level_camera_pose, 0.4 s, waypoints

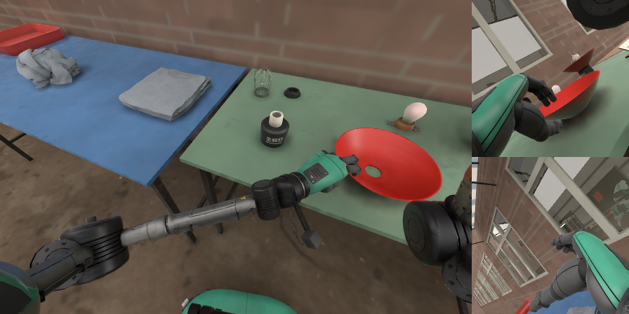R 95 -94 271, -89 -8 46, 45 -41 80, 96, tips 15 -12 123, 21 106 124, 4 106 125, -13 107 122, -28 104 102. L 253 395 259, 69 64 34, -58 77 -27, 32, tips 15 -23 124, 24 -70 125, 6 -70 125, -10 -40 66, -22 -39 60. Base. Head 9 40. Camera 468, -2 77 64, 100 3 0
R524477318411492546545459580096t500500500i500500500m500500500r500500500l500500500 L563599315569564534442577473032t500500500i500500500m500500500r500500500l500500500 B500500500 E500500

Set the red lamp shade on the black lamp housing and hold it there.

L573605318568565533441576473032t500501500r500500501l501500500
